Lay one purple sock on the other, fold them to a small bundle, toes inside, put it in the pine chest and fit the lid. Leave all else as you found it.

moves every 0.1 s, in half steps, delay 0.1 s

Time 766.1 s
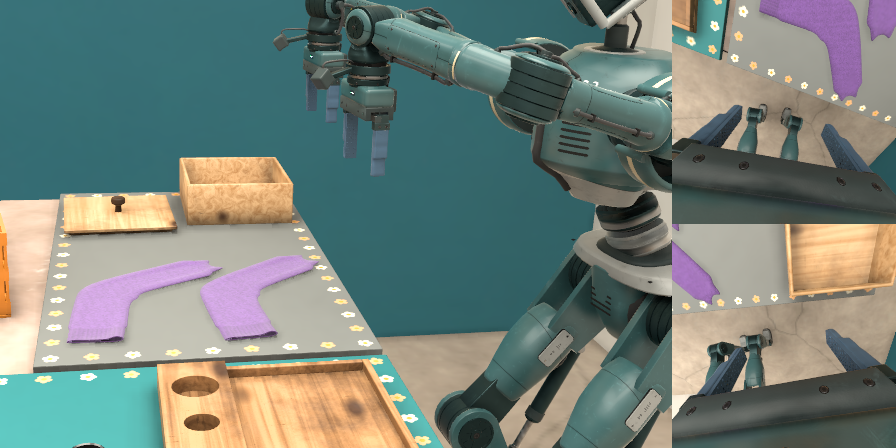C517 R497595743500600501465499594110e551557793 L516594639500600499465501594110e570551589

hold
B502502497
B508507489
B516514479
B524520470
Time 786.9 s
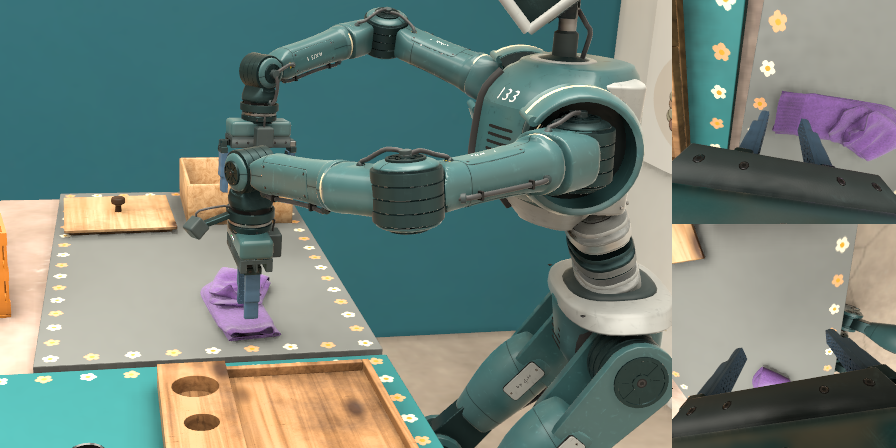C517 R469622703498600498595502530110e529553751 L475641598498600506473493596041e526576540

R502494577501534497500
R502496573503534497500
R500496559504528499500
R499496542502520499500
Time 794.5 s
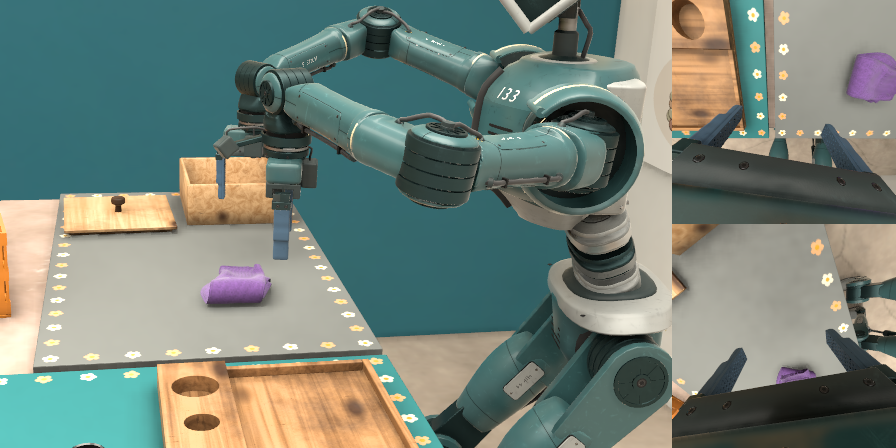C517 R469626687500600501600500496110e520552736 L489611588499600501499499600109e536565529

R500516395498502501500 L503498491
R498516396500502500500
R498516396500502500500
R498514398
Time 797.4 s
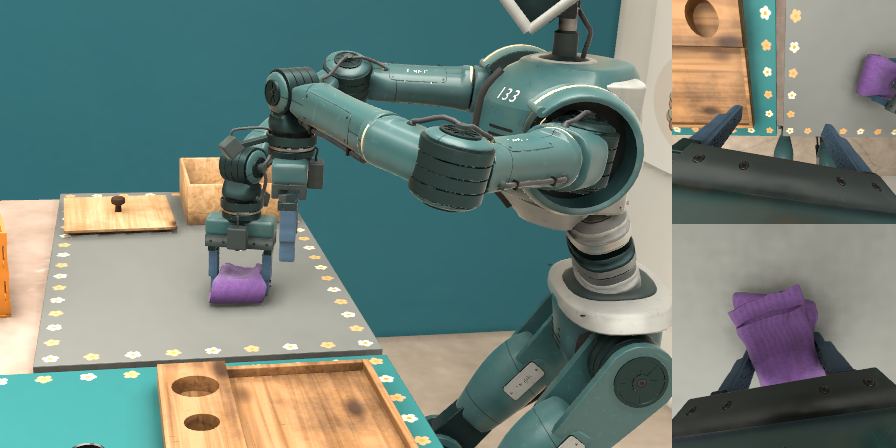C517 R468651643499600500600501493077e508569701 L490611586500600500499500600109e537565528

R502506499501500497490
R504506499499500498490
R506506500499498496490
R504506501499498496490
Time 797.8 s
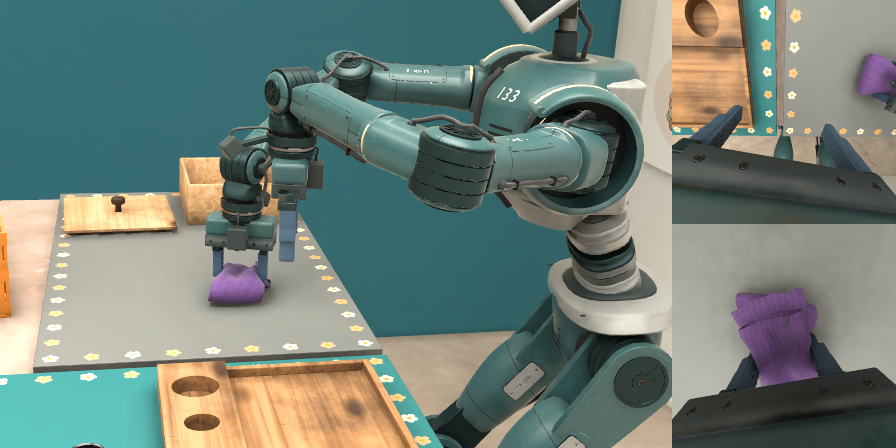C517 R467651643498600500600502493054e508569701 L490611586500600500499500600109e537565528

R504506501501500497490
R504506501501500497490
R504506499499500498490
R502506499499500498490
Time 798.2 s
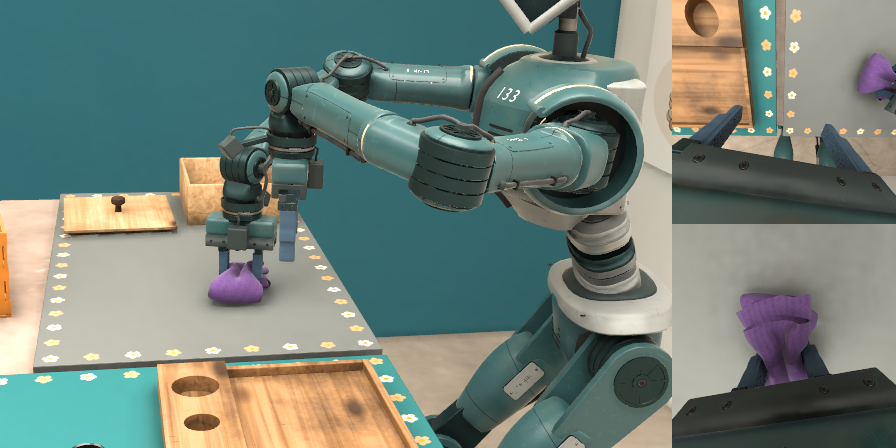C517 R467651643499600500600501493038e508569701 L490611586500600500499500600109e537565528

R504506501501500497490
R504506501501500497490
R504506501499500498490
R504506499499500498490
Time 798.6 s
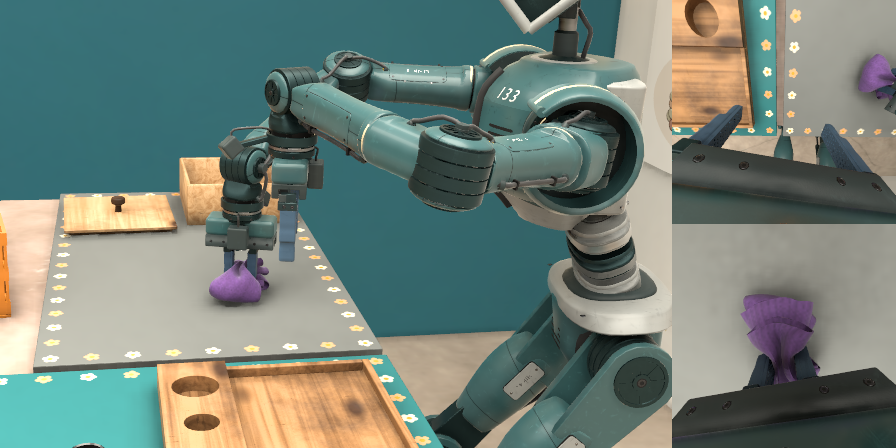C517 R467651643499600500600501493020e508569701 L490611586500600500499500600109e537565528

Re501498497
R503502501499500498496
R503484501
R500460506
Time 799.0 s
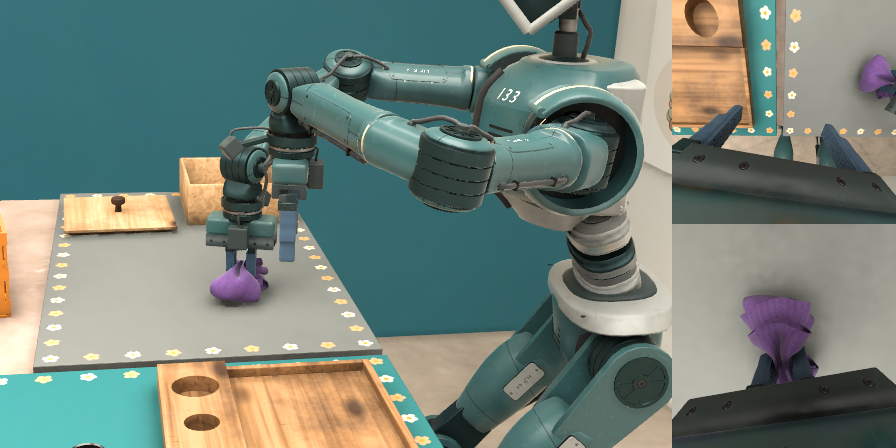C517 R468651643499600500600501493018e508568701 L490611586500600500499500600109e537565528

R497434524502496499500
R496420545502494499500
R495422563502490499500
R494430573502486499500
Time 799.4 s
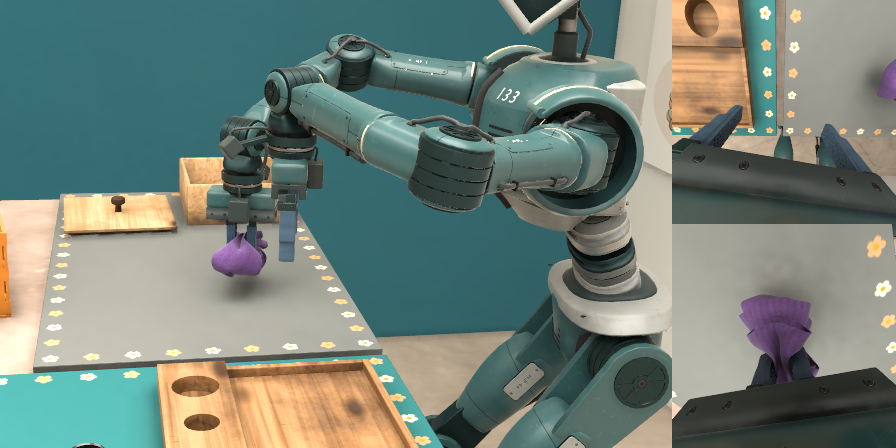C517 R467636650499600501600501496018e510558710 L490611586500600500499500600109e537565528

R492434578504486499500
R492438580504488501500e522460556
R492446585504488501500
R491452589504486501500
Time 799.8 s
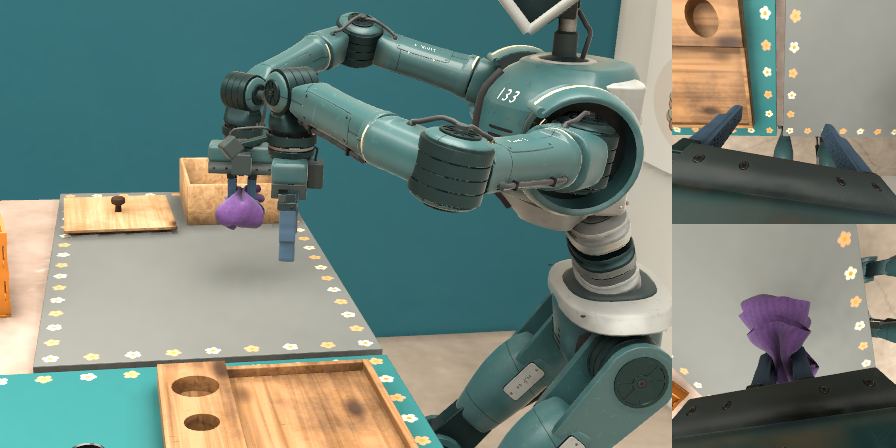C517 R465624665499600502600501505018e514552721 L490611586500600500499500600109e537565528

R490462594502486499500
R489470596502488499500
R490482598504488501500
R488492600504486501500
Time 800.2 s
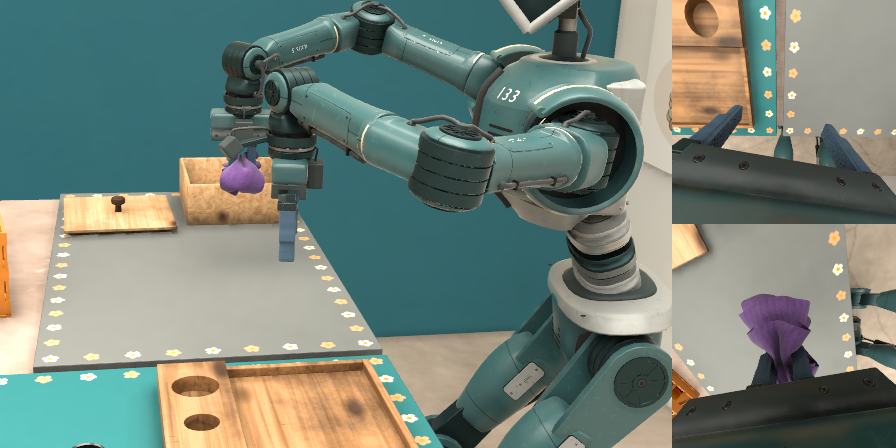C517 R463615686499600504599501515018e520549734 L490611586500600500499500600109e537565528

R491498602504486501500e528502548
R489500602503488501500e529500543
R488500600503488501500
R489500602504488501500
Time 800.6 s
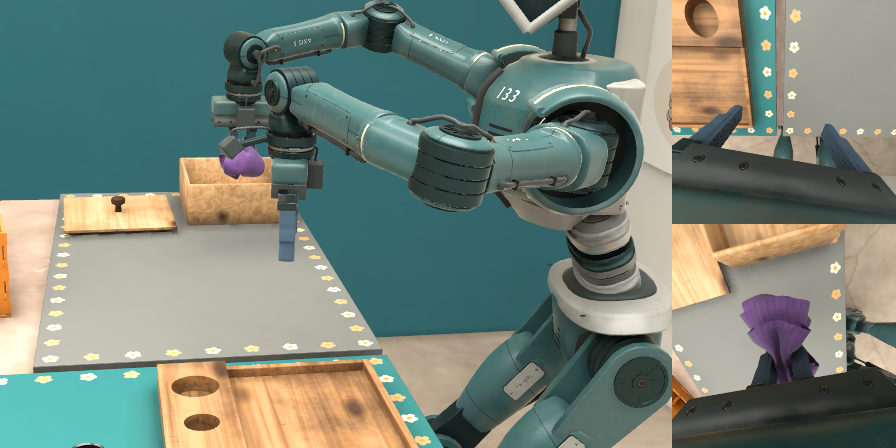C517 R461613711497600506597501526018e527550747 L490611586500600500499500600109e537565528

R491502602504486501500
R488500600503486501500
R488500600503488501500
R488500600504488501500
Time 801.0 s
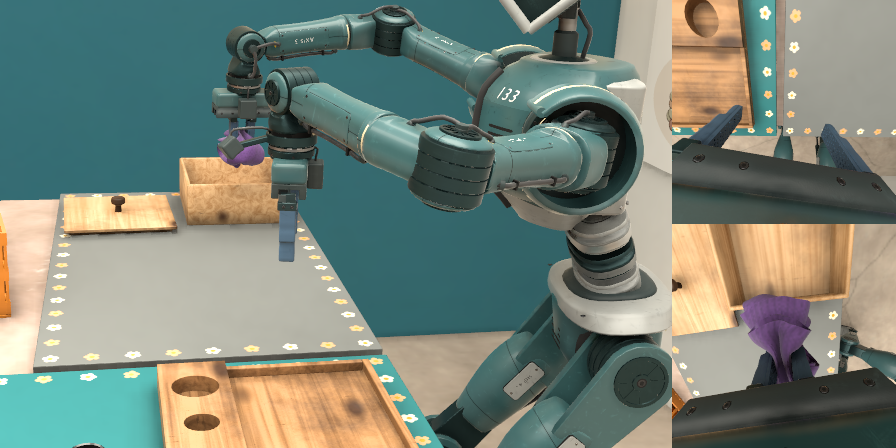C517 R458613734496600508594501535018e532553754 L490611586500600500499500600109e537565528

R490500598504488501500
R491500595504488501500
R492500578503490501500
R493500557503492501500e503500501
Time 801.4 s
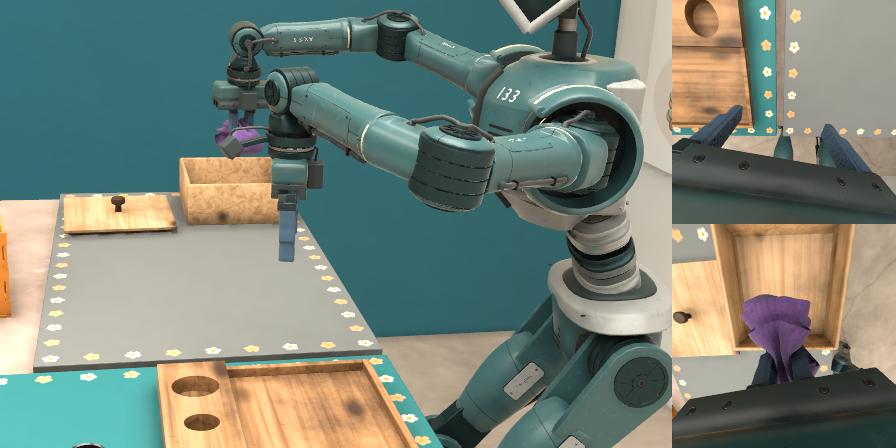C517 R456614753495599510591500542018e534556756 L490611586500600500499500600109e537565528

R497500528
R499498509
hold
hold
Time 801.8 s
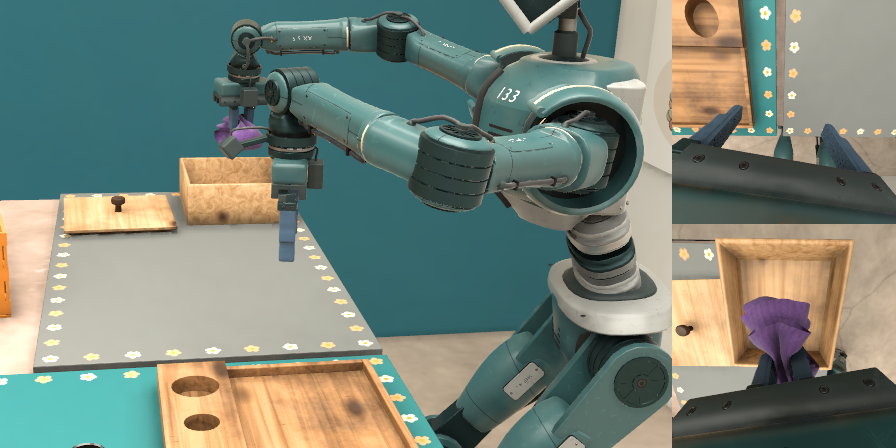C517 R456613761494599511589500545017e534556757 L490611586500600500499500600109e537565528

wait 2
R494514514
R489532531
R486556540
R485572538
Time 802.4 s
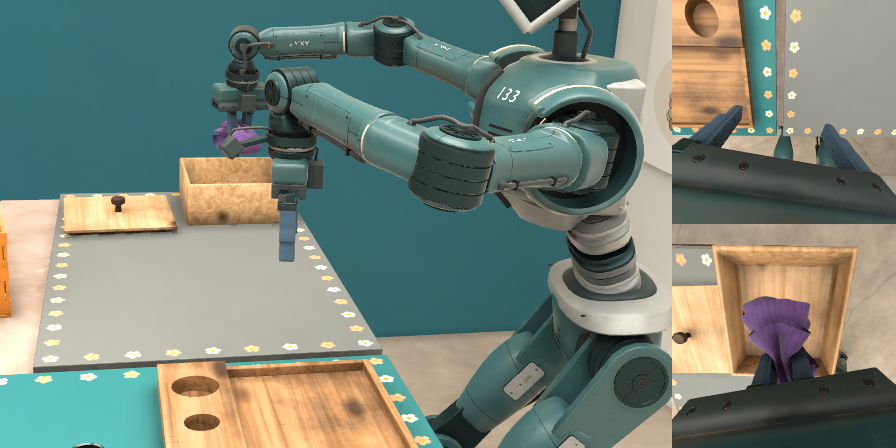C517 R454618765495599511589500545017e533558756 L490611586500600500499500600109e537565528

R490586526
R495592512
R497586505
R499574503
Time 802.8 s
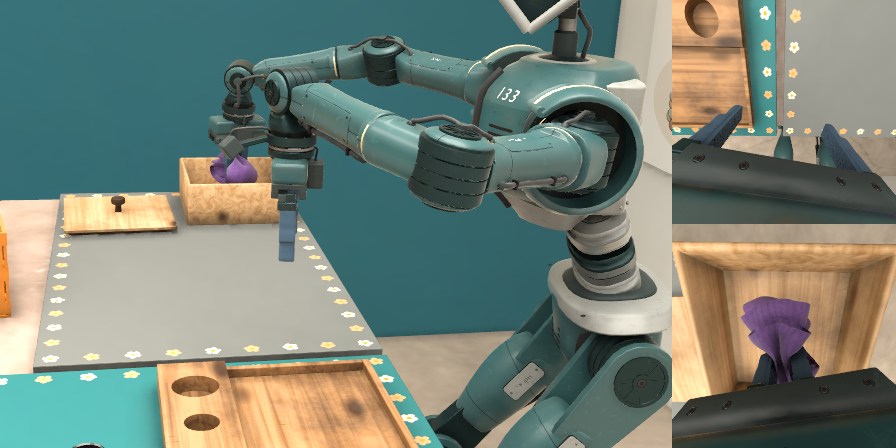C517 R452637770495599511589500546017e529567754 L490611586500600500499500600109e537565528

R500556500
R500538500
R499520498
hold
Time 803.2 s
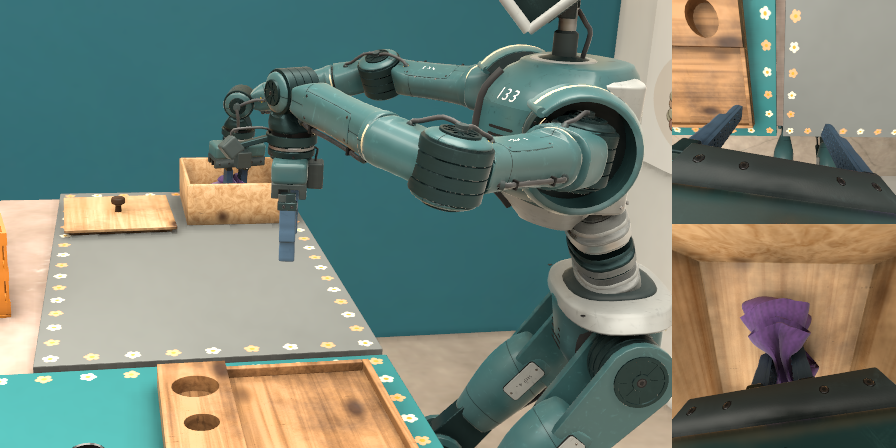C517 R452648770494599511589500546017e527574752 L490611586500600500499500600109e537565528

hold
hold
R502500499500500500540
R502498499500500500540
R500498500500500500540
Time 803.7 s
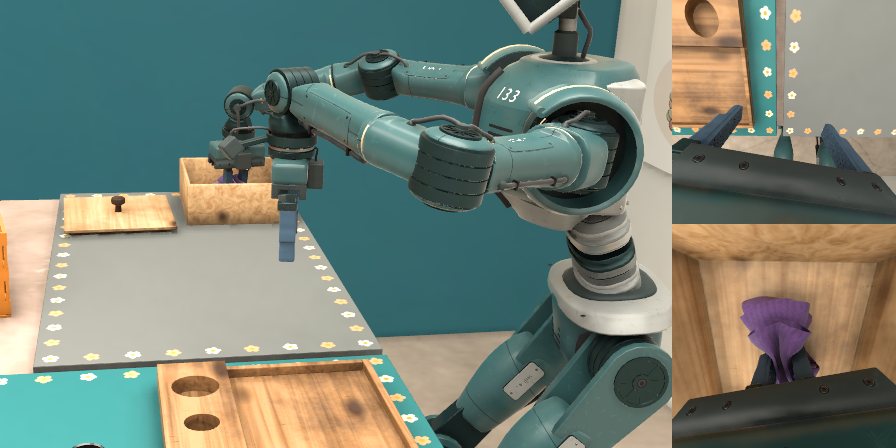C517 R452648770494599511589500546025e527574752 L490611586500600500499500600109e537565528

R500496500500500500540
R500496500500500500540
R500496500500500500540
R500494500500500500540
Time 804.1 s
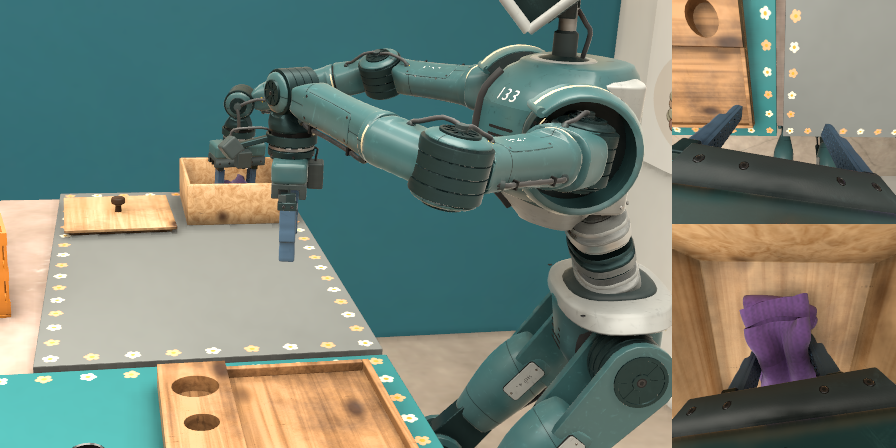C517 R452648770494599511589500546061e527574752 L490611586500600500499500600109e537565528

R500490500500500500540
R500474500500500500536
R500452500
R500426500
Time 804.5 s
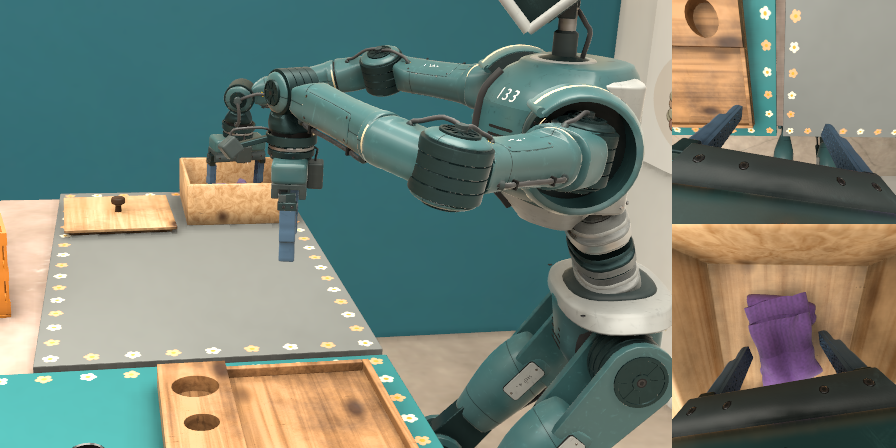C517 R452641770494599511589500546101e528570753 L490611586500600500499500600109e537565528

R502410499
R508404491499498498500e514446506
R518412477499494498500e523446513
R536442457500484500500e545462534
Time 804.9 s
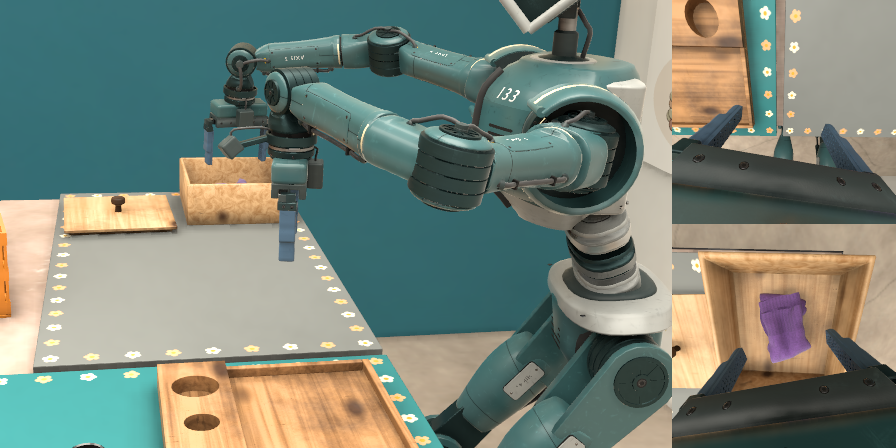C517 R454621767494599511588500547110e532560756 L490611586500600500499500600109e537565528

R553474437500474500500
R562492425499470498500
R565500420499470498500 L500500500
R566504418499470498500
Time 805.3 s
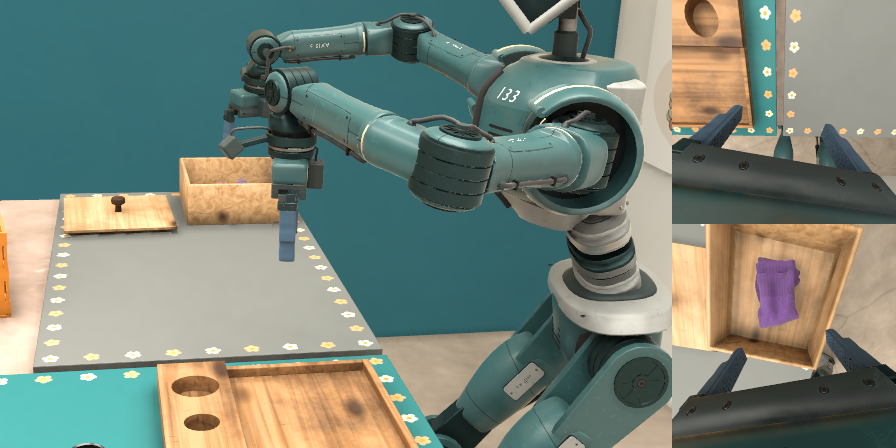C517 R465618754493599510578500563110e542557763 L490611586500600500499500600109e537565528

R567504420499470498500
R565504420497470499500
R564504418497470499500
R566506418499470498500e518496509
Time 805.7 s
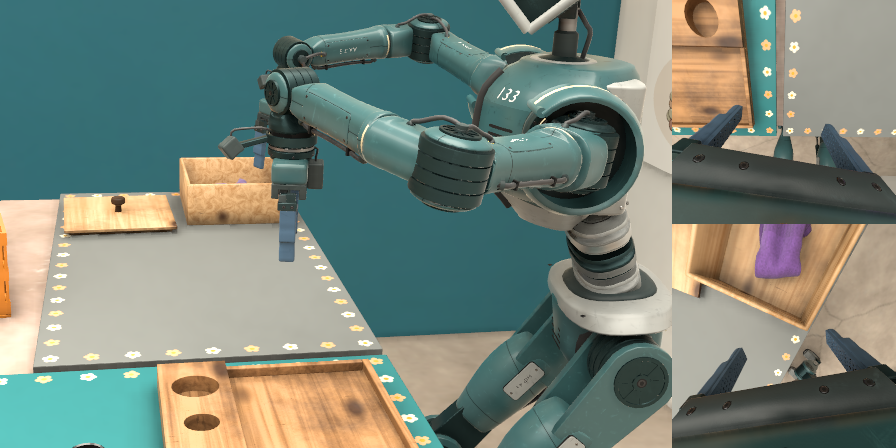C517 R479619737491599507562500579110e550557768 L490611586500600500499500600109e537565528

R565504420499470498500e509494503
R563504421497470499500e504496501
R561506423497472499500
R551504437499478498500
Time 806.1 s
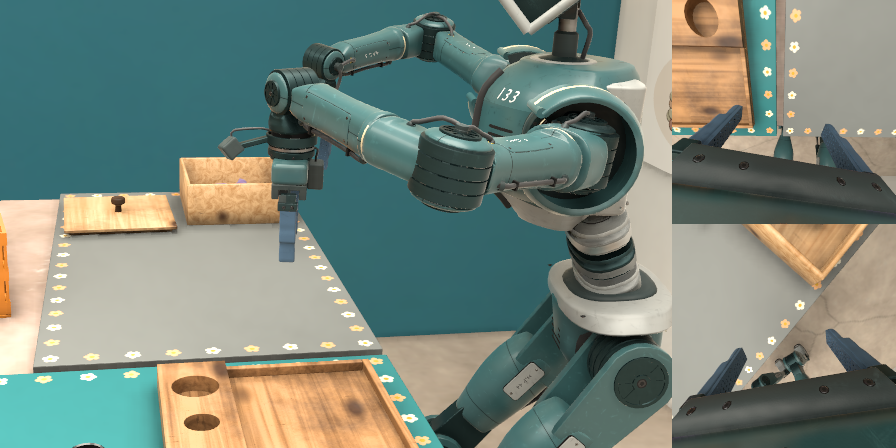C517 R495619717490599505540500592110e552556769 L490611586500600500499500600109e537565528

R538502454499484498500
R520502477499490498500
hold
hold
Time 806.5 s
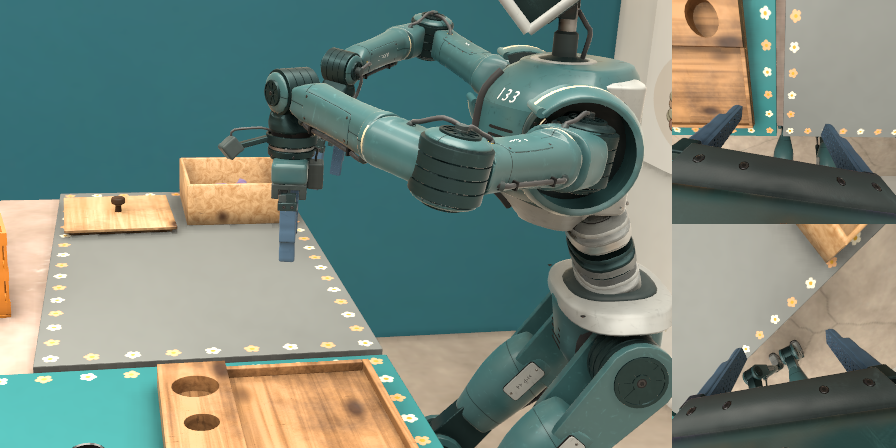C517 R500620711490599504533500595110e551556769 L490611586500600500499500600109e537565528

hold
B500499501
B500497502
R500500500 B499495503
B499492505
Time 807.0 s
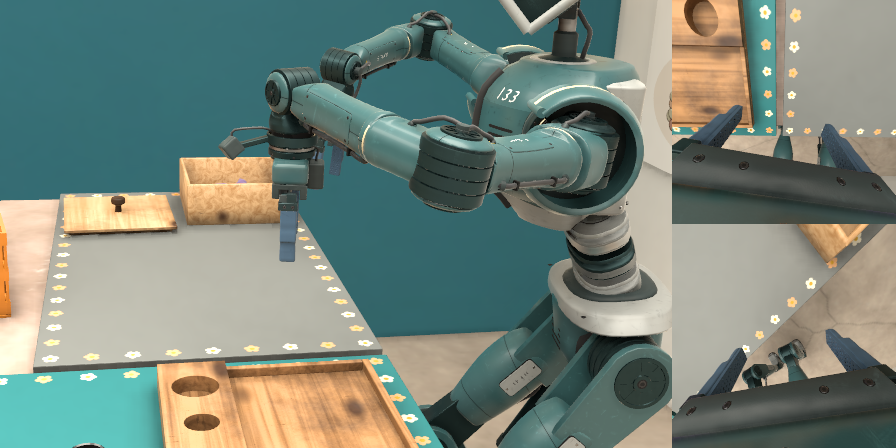C517 R500620712490599504532500595110e551556769 L490611586500600500499500600109e537565529

B499489507
B499486508
B499484510
B499482512
